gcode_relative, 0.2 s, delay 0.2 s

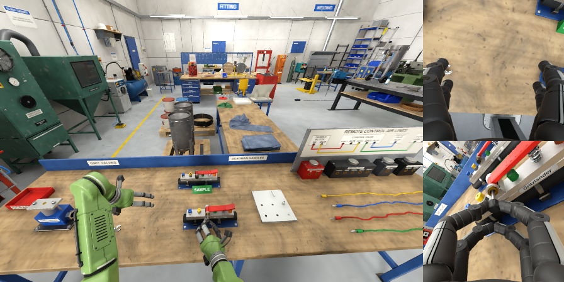R 450 4 83, 91 26 -32, -5 -71 -70, 9, tips 18 -11 146, 18 13 145, -18 5 142, -18 -4 142. L 515 313 158, 38 -9 -92, 11 -98 14, 126, tips 18 74 147, 18 -74 147, -18 -74 147, -18 74 147. Base. Camera 120 -4 733, 84 -5 -54, -6 -100 0

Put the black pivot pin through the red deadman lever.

T1 G91 G1 X6.6 Y-0.1 Z-0.5 A0.0 B0.0 C0.0 S0.0
T2 G91 G1 X-0.5 Y0.1 Z0.2
